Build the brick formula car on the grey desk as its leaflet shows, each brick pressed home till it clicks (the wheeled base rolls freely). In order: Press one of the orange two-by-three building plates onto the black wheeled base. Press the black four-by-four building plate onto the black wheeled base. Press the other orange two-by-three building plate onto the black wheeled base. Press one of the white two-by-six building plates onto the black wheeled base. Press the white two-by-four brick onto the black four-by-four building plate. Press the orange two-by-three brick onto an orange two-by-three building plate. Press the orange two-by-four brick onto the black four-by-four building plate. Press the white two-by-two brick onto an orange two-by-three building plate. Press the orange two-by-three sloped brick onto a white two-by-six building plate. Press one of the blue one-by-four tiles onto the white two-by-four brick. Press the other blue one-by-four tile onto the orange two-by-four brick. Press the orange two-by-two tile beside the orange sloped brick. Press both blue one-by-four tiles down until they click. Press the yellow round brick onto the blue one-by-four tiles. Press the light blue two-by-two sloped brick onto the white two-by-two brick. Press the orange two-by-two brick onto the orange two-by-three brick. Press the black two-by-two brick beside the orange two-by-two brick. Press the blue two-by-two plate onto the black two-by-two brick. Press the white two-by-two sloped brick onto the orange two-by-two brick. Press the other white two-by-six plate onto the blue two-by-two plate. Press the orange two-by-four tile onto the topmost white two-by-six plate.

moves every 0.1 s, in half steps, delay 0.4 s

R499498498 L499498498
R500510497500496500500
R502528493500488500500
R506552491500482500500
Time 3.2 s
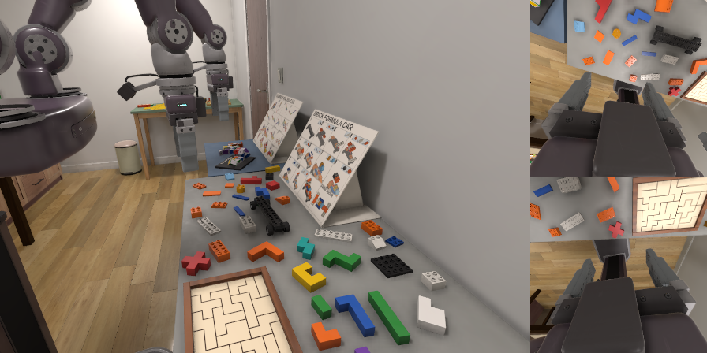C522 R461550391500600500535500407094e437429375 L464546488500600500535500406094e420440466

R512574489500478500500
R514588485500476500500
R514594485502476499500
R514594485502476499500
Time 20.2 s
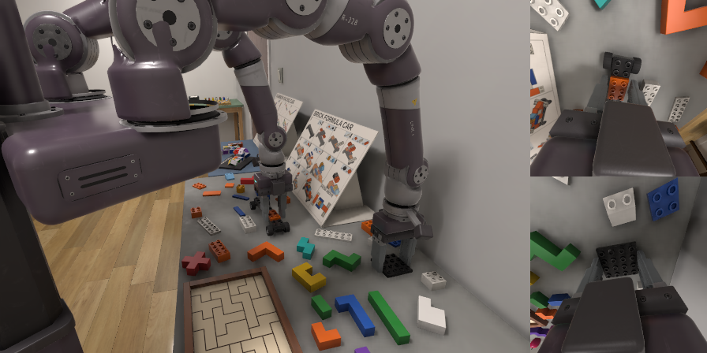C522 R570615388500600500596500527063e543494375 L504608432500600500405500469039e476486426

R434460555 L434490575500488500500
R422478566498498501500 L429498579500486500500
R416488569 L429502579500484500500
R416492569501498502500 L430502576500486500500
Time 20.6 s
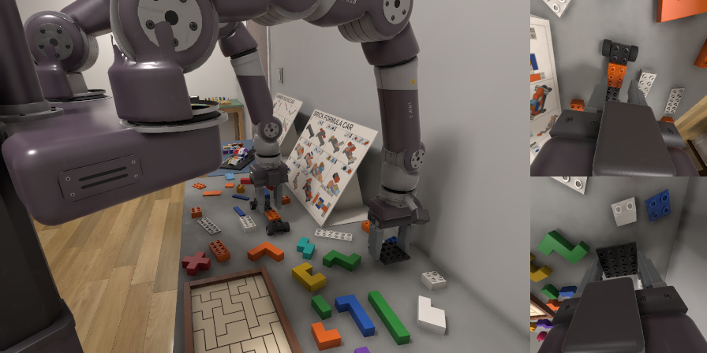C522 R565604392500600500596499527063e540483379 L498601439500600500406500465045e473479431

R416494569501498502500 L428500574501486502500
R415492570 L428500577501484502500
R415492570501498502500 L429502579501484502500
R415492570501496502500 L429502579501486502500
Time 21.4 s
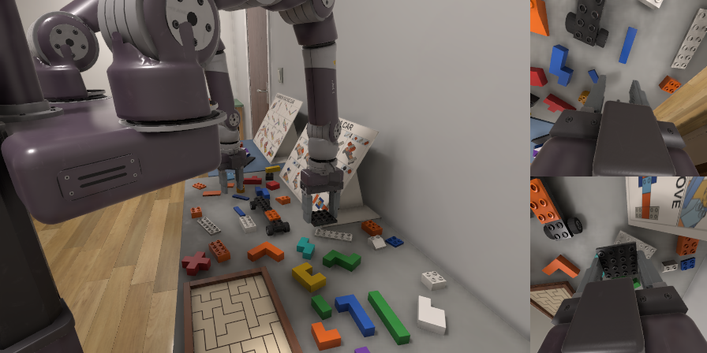C522 R530599422500600500596500529063e516476404 L468602473500600499416499445045e454478460

R420498566 L432500576501486502500
R426504561501498502500 L431500575501486502500
R447514543 L433506574501486502500
R470522523 L439510569501486502500
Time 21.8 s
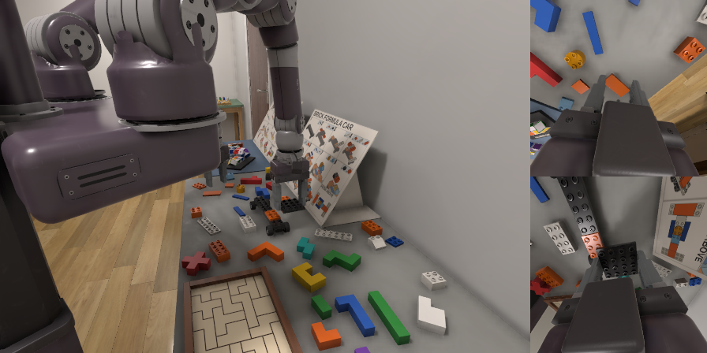C522 R512598438501600500595499531063e501477413 L453603491500600499423500436045e440480471

R487518510 L458518547503490500500
L478522524503494500500
R500500497 L492516509
hold
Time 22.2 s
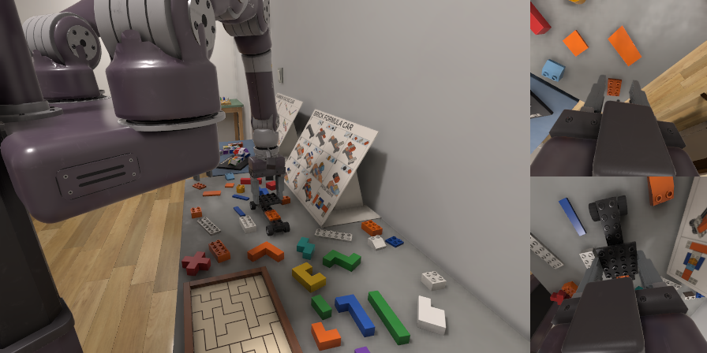C522 R500601448500600500595500531063e492482417 L438604507500600499431499428045e428484478

L500500497
hold
hold
hold
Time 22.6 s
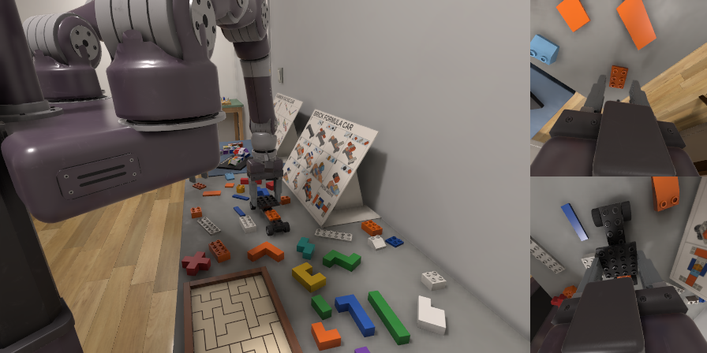C522 R499602448500600500595500531063e491482417 L435608510500600500433500426045e425488480

hold
hold
R502500496 L502496496
hold
R502498496 L502498496
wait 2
R500502503500498500500 L499504498
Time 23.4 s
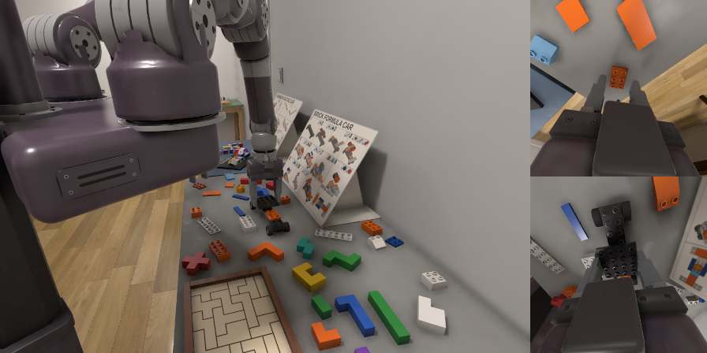C522 R500602448500600500595500531063e492483417 L436608510500600500433500426045e426488480

R498506507 L497512500
R498506504 L499522498
R498504501 L499528498
R500504500 L500522497
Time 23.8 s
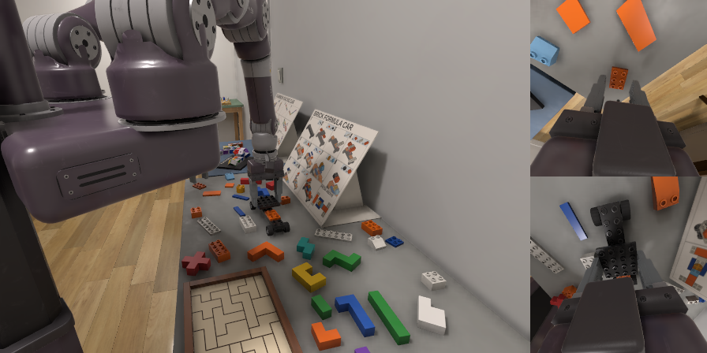C522 R500602448500600500595500532063e492483417 L436609510500600500433500426045e426489480

R500502497 L502512499
R500500497 L500506497
L500502497
hold
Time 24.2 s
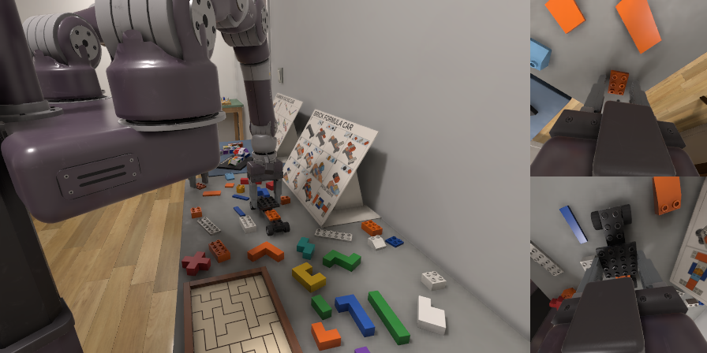C522 R499604449500600500595500532063e491485418 L436614510500600500433500426045e426495480

hold
hold
hold
hold
R500500497 L499498498500500500460
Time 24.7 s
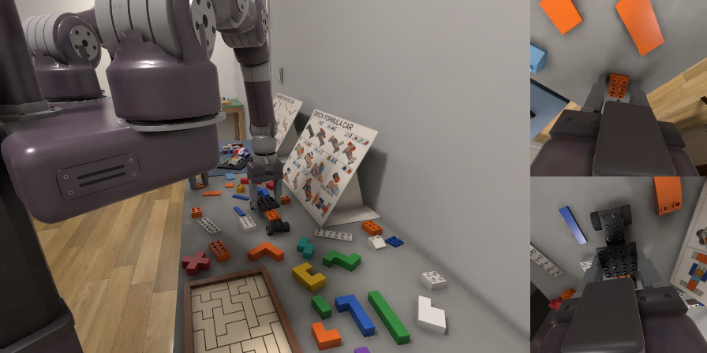C522 R500604449500600500595500532063e491485418 L436615510500600500433500426045e426496480

R499502498 L499498498500500500460
R499506498 L500498497500500500460
R500506497
R500504497
R500504497
R499508496
R500516493
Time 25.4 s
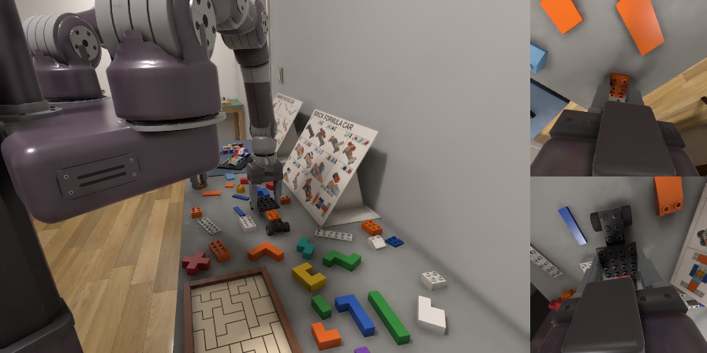C522 R499606449500600500595500532063e491487418 L436615510500600500433500426031e426496480

R500524490
R499532488
R499530488
R499526488
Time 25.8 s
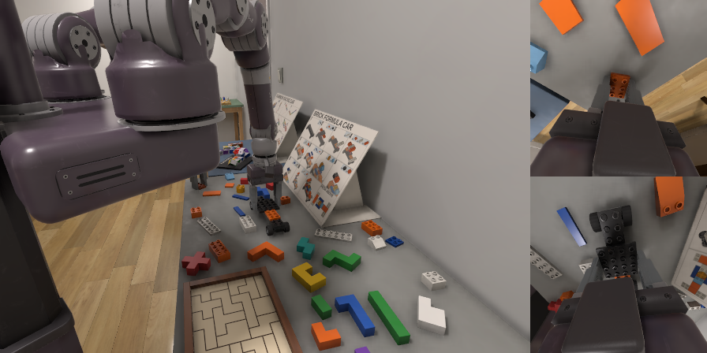C522 R499606450500600501595500532063e491487418 L436615510500600500433500426031e426496480

R500514493
R501502494
R500500497
hold
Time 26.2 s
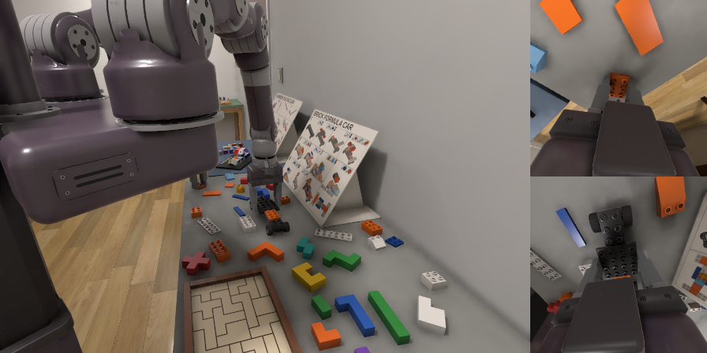C522 R499607450500600501595500532063e492488418 L436615510500600500433500426031e426496480

hold
hold
R501500494499500498510
R501500494499500498508
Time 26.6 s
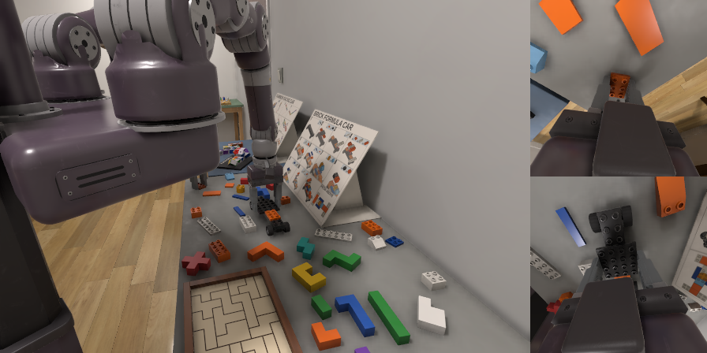C522 R499607450500600501595500532063e491488418 L436615510500600500433499426031e426496480

hold
R499498498
hold
hold
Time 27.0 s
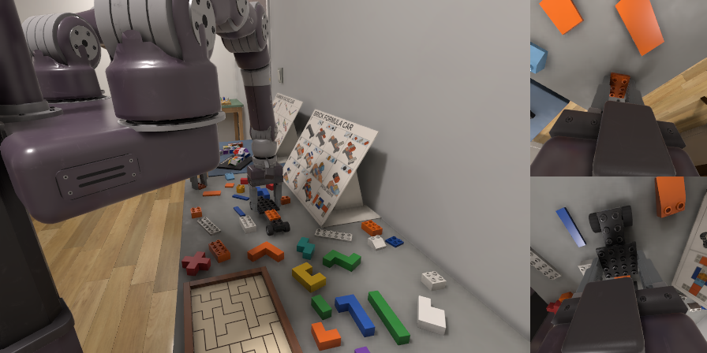C522 R499607449500600501595500532072e491488418 L436615510500600500433500426031e426496480

hold
R500482497 L499478498
R504466492500498500500 L504458495
R521468464500488500500 L520446480500502500500
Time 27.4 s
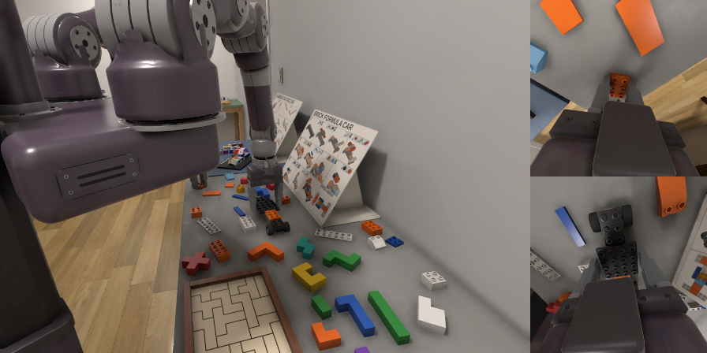C522 R499607449500600500595500532071e491488418 L436615510500600500433500426031e426496480

R539478435500476500474 L539442463500506500500
R556488425501466502500 L560456447498514501500
R563498424498462501500 L574478436498518501500
R570502430498462501500 L581490431499520498500
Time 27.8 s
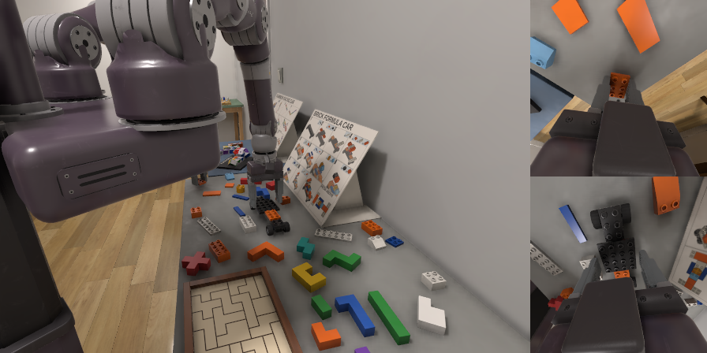C522 R501602446501600500593499536071e493482417 L438608509500600500432500427031e427488479

R573502437500462500500 L580492430499520498500
R579502445499460498500 L578492431499520498500
R585502450499460498500 L580492430499522498500
R588504461500462500500 L580494430499522498500
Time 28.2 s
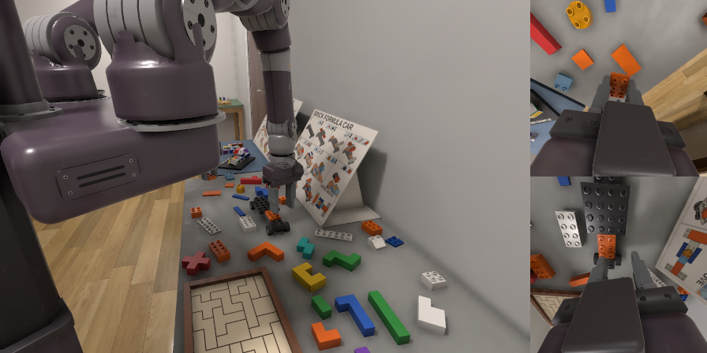C522 R515601431499600500580500560045e505478410 L453602496500600500424500435031e439480472

R593506470502462499500 L580494430500520500500
R591508478500460497500 L581494428500520500500
R585512486499462498500 L582494430499520498500
R557518492499476498500 L578498434497520500500
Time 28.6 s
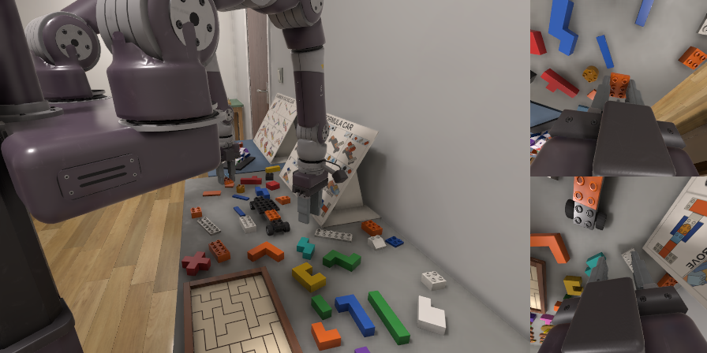C522 R533602420499600500559500581045e519479402 L470601482500600500414500448031e452478462

R529522498500488497500 L571502438497520500500
R510516500 L547514457499514498500
R501506502 L525522476
R498500501500500500500 L509518488499502498500
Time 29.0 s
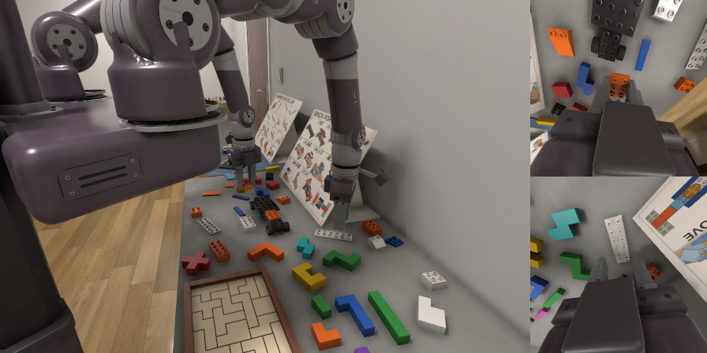C522 R551605417499600500536500593045e528485396 L488600467499600500407499462031e463479450

hold
hold
L497500500
hold
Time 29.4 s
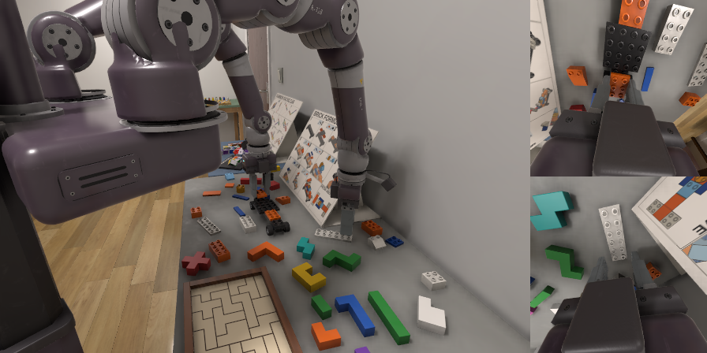C522 R552607417500600500534500594045e529488395 L495603460499600500405499468031e468483445

R497498500
hold
hold
R497498500 L497498500
